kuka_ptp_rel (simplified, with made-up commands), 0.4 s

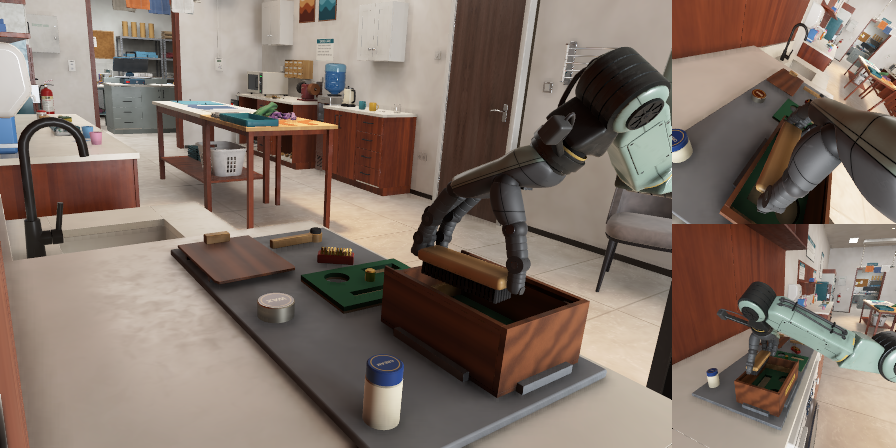R joints -40 27 89 -40 -107 88, 610 273 139, 16 10 -98, 51 -86 0, 115, tips 20 -13 146, 27 133 145, 5 132 147, -16 127 145. Torso joints 824. Base. Camera 886 868 371, -16 -95 -28, -99 16 4

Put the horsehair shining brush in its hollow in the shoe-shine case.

PTP_REL {A1 -0.77, A2 -0.44, A3 -4.96, A4 -0.06, A5 0.24, A6 8.33}
GRIP(112.1)
SET_thumb({thumb_x -1.0, thumb_y -0.9, thumb_z 0.0})
SET_index({index_x 1.1, index_y -0.1, index_z 0.0})
SET_middle({middle_x -0.6, middle_y -1.0, middle_z 0.0})
